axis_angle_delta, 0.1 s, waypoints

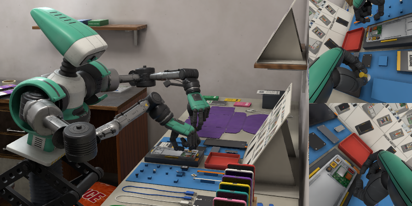R 576 -44 47, 10 1 -100, 98 17 10, 5, tips 17 33 107, 18 62 108, 6 43 74, -10 41 64, -22 41 57. L 562 163 73, 0 -1 -100, -57 82 0, 5, tips 15 -36 125, 24 -56 126, 6 -56 125, -10 -43 56, -22 -41 51. Base. Camera 907 -1483 614, -29 92 -25, 96 29 -2

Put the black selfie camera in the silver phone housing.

right position: -1.6 -1.8 0.0; rotation: -0.02 0.06 1.00 9.0; gripper: 0.5; thumb: 0.0 0.0 0.0; index: 0.0 0.0 0.0; middle: 0.0 0.0 0.1; ring: 0.0 0.0 0.0; little: 0.0 0.0 0.0
left position: 0.0 0.0 0.0; rotation: 0.47 0.38 0.79 0.4; gripper: 0.0; thumb: 0.2 -1.2 -0.4; index: -0.2 0.8 -0.2; middle: 0.0 0.5 -0.3; ring: -0.1 0.1 0.0; little: 0.1 0.2 0.2
base: 0.1 0.0 0.0
